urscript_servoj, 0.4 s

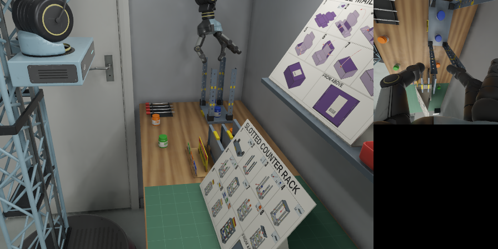R joints -47 44 -18 92 0 45 31, 698 356 1127, 13 -18 -98, 99 5 12, 53, tips 0 -39 176, 30 125 157, 0 37 178, -30 125 156. Torso joints 715. Base. Camera 348 -1068 1509, 15 88 -45, 99 -15 3
servoj([-0.8124, 0.7693, -0.3183, 1.6099, -0.0059, 0.7828, 0.5492])
rq_move(166)
set_thumb([0.000, -0.039, 0.176])
set_index([0.030, 0.125, 0.157])
set_middle([0.000, 0.037, 0.178])
set_ring([-0.030, 0.125, 0.156])
set_torso([0.715])
set_base([0.000, 0.000, 0.0000])

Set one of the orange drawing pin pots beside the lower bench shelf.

servoj([-0.8868, 0.5957, -0.3216, 2.0322, 0.1808, 0.3025, 0.7886])
rq_move(165)
set_thumb([0.000, -0.040, 0.176])
set_base([0.000, 0.000, -0.0001])
